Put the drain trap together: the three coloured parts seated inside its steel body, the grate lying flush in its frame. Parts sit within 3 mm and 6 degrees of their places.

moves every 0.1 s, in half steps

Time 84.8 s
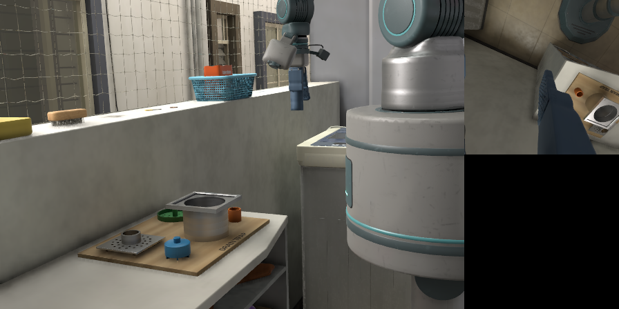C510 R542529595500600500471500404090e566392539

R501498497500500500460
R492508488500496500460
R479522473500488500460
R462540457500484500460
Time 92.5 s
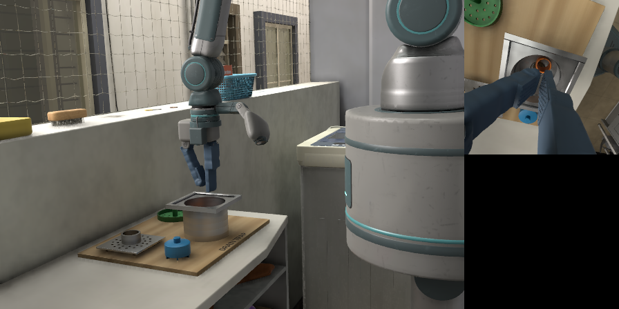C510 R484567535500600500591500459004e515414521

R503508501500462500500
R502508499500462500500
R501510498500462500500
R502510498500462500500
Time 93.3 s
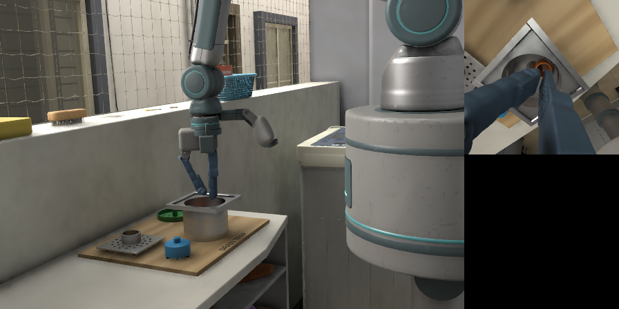C510 R484571536500600500599500512004e513418522

R502524498500474500500
R502530498500484500500
R502530498
R502526499
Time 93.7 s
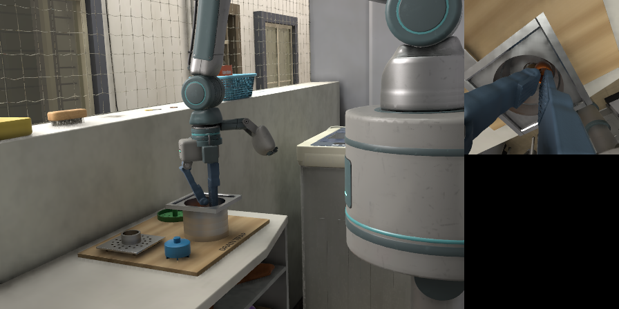C510 R484577535501600500597500525004e509423524

R500516498
R502508499
hold
hold
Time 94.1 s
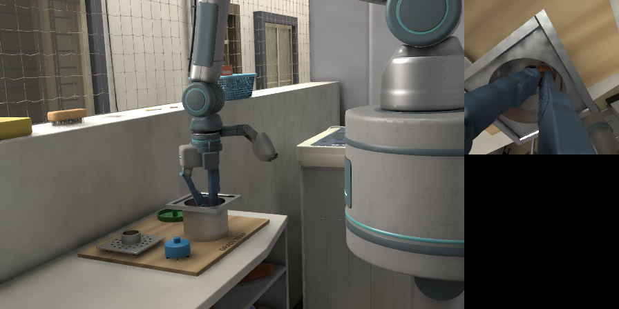C510 R484580536500600500597500524004e508425524

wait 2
R500500498
R500502498
R502502499
R500502498
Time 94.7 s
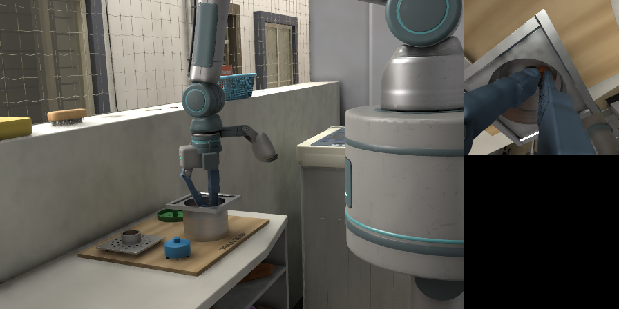C510 R484580535500600500597500524004e508425524

R499500496
R498500493
R496500493
R496500493
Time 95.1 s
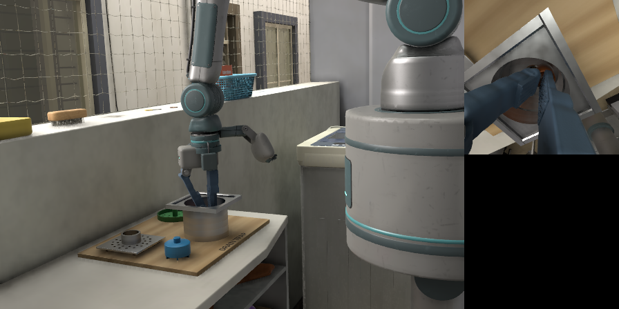C510 R483580535500600500597500524004e508425524

R496500493
R498500493
hold
hold
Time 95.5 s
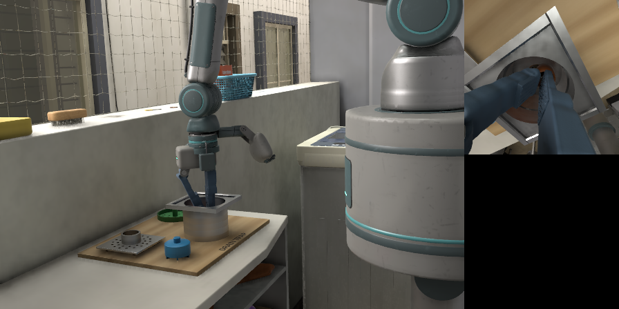C510 R482580534500600500597500524004e507425523

hold
R502480499500502500500
R503462497500508500500
R503462497500520502500
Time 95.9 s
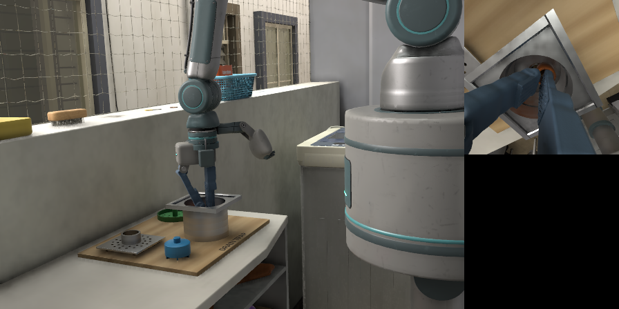C510 R482577534500600500598500522004e509422522

R503476495500532500500
R503482494500538500500
R503484492500540500500
R506484492500540500500
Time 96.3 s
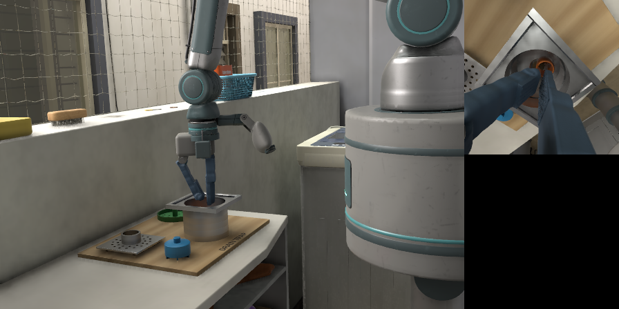C510 R482573533500600500600500497004e511419521

R506484492500538500500
R505484491500538500500
R505486491500540500500
R506486492500540500500
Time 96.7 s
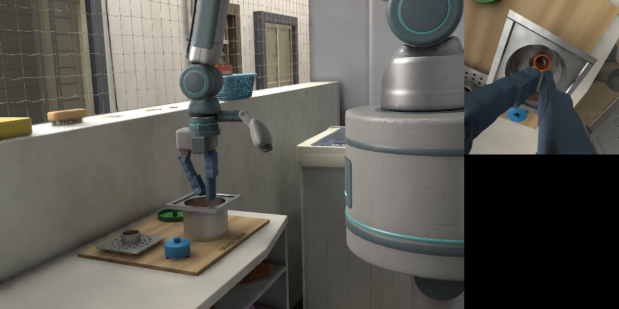C510 R483570531500600500595500469004e512416519

R506484492500538500500
R505484491500538500500
R505486491500538500500
R506486490500538500500
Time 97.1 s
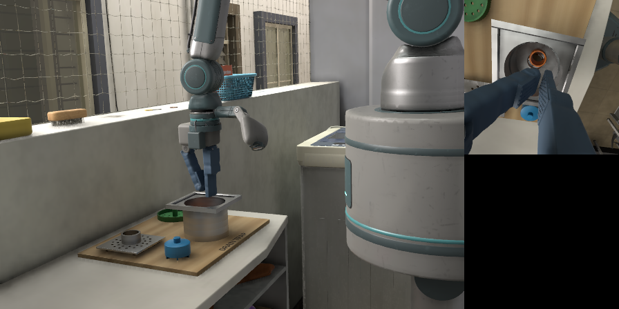C510 R484568530500600500583500444004e514414518

R506486491500536500500
R503488495500524500500
hold
hold
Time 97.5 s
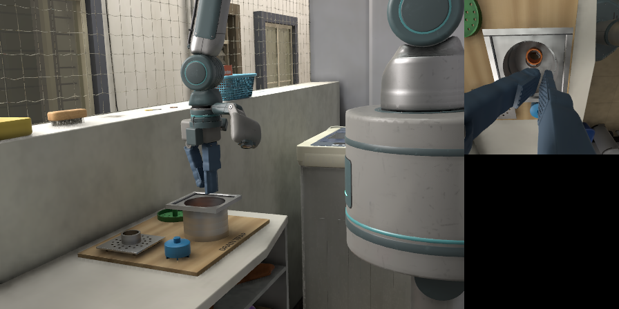C510 R484566529500600500572500431004e515412517

hold
hold
R504516501500498500530
R506534503500494500500
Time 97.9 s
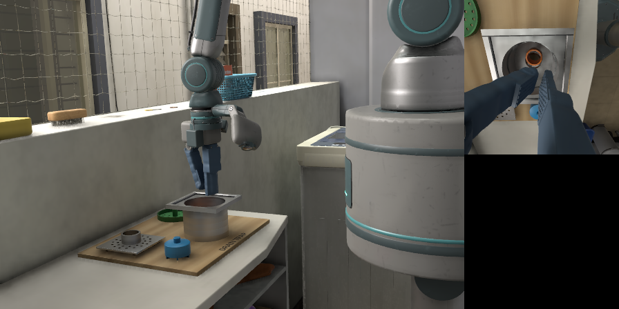C510 R485568529501600500573499431016e514413517

R506546503
R503548500500496503500
R503550500
R504550499
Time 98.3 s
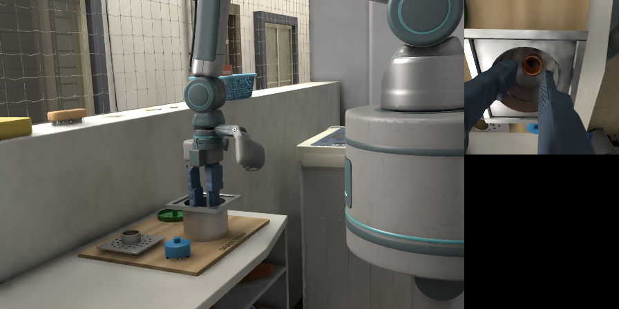C510 R485579529500600500574500433034e509421520

R501540499
R501530499
R504518502
R506510503
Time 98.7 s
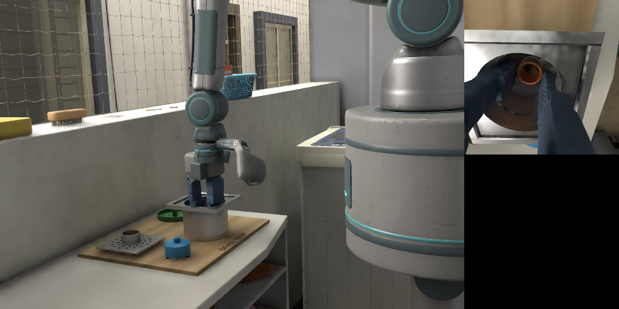C510 R485585530500600500574500433034e505428521

R506504503
hold
hold
hold
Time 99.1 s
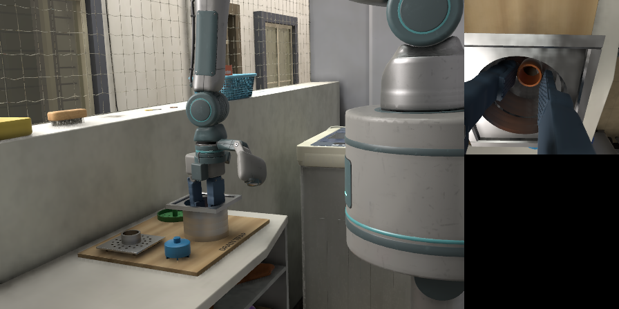C510 R486585530500600500574500433034e505428522

R503500500500500500486
hold
hold
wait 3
R499496496
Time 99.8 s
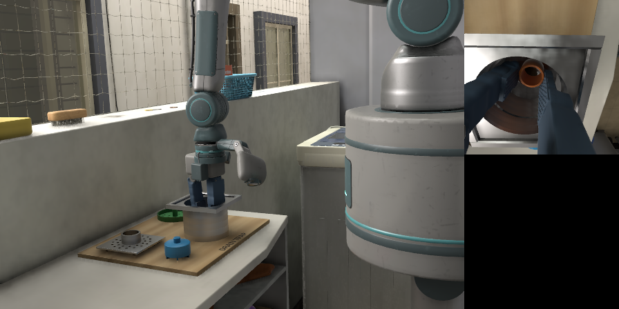C510 R486585530500600500574500433031e505428522

R495492494
R491492490
R489496488
R491502490
